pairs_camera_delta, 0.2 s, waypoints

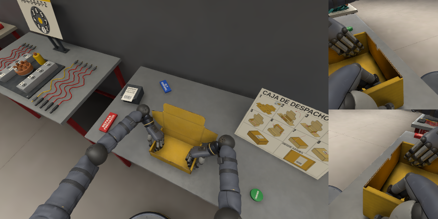R 146 295 837, -18 86 48, -95 -29 16, 5, tips 14 36 124, 20 57 125, 4 55 124, -12 52 120, -28 53 109. L -59 219 908, -11 88 47, -82 -35 45, 5, tips 19 -38 124, 20 -58 124, 4 -57 124, -12 -58 121, -28 -58 109. Base. Camera 1702, -8 -55 -83

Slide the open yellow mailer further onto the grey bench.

R: position x=+4 y=-3 z=+3 rotation rx=-0.2 ry=+0.1 rz=+0.0 grip=-5 thumb thumb_x=-1 thumb_y=+16 thumb_z=-6 index index_x=+0 index_y=-10 index_z=-4 middle middle_x=+0 middle_y=-3 middle_z=-1 ring ring_x=+1 ring_y=-3 ring_z=-1 little little_x=+0 little_y=+0 little_z=+0 | L: position x=+5 y=-2 z=+3 rotation rx=-0.3 ry=-0.9 rz=-0.3 grip=-5 thumb thumb_x=-2 thumb_y=-14 thumb_z=-5 index index_x=+0 index_y=+5 index_z=-1 middle middle_x=+0 middle_y=+1 middle_z=-1 ring ring_x=+0 ring_y=+0 ring_z=+0 little little_x=+1 little_y=-1 little_z=+0 | base forward=+0 left=+0 turn_left=+0.0
